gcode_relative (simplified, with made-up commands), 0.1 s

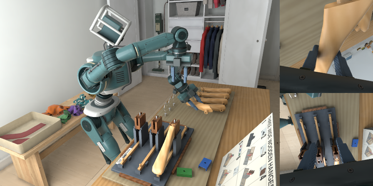R 530 -159 322, 1 4 -100, 100 8 1, 44. L 582 29 106, 62 18 -76, 42 75 52, 35. Base. Camera 837 -1083 678, -45 80 -40, 88 47 -6

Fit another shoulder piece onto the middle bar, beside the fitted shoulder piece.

T1 G91 G1 X-3.9 Y24.1 Z7.0 A0.7 B0.0 C0.4 S44.2
T2 G91 G1 X-5.1 Y-13.3 Z10.8 A5.7 B-2.8 C-4.7 S0.0
